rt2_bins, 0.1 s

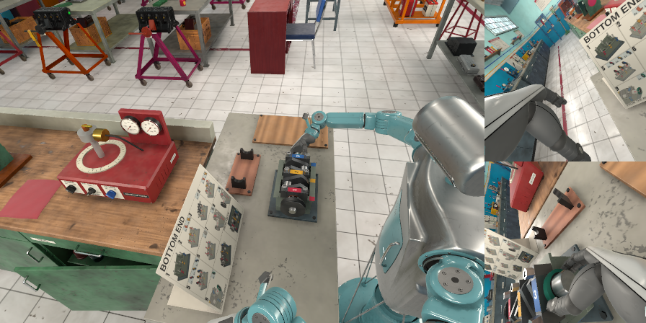R 500 -291 87, -15 99 -1, 64 9 -77, 54, tips 15 9 124, 24 78 125, 7 78 125. L 500 455 203, 0 0 -100, -89 -45 0, 96, tips 15 12 123, 23 -101 126, 6 -106 125. Base. Camera 354 581 938, 30 -65 -70, -93 -36 -7

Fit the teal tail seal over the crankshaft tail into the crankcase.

0 128 129 128 128 128 128 152 128 128 128 128 128 128 128 128 128 128 128 128 128 128 128 0 128 128 128 128 128 128 128 128 128 128 128 128
